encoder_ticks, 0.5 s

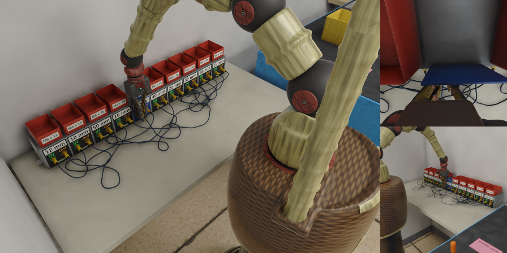R joints 7 51 24 71 0 35 6, 690 -86 53, -2 0 -100, -22 -98 1, 11. Torso joints 422. Base. Camera -44 602 883, 43 -60 -68, -82 -57 -2
2133,2624,2321,2860,2044,2445,2111,11,422,0,0,2048

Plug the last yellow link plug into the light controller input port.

2133,2638,2310,2837,2043,2454,2110,0,422,0,0,2048
